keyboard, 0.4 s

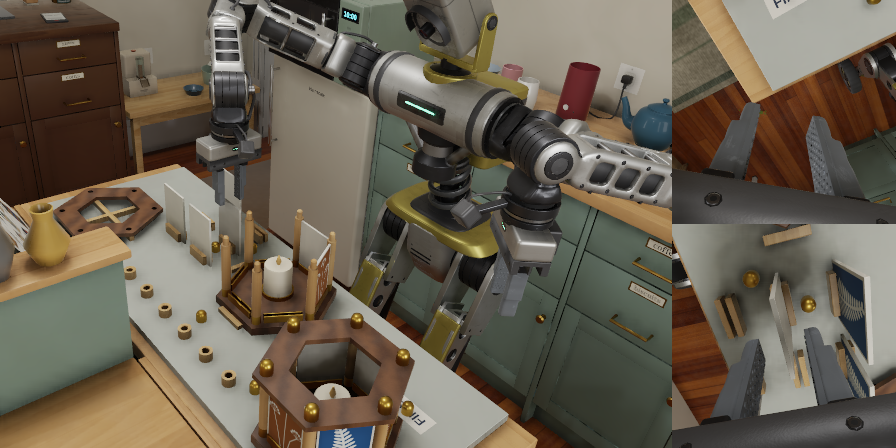R -152 600 1057, 0 100 0, -75 0 -66, 32. L 265 503 672, -1 100 0, -2 0 100, 38. Base. Camera 735, 4 52 85, 100 -8 0

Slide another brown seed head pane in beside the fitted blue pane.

R> f31
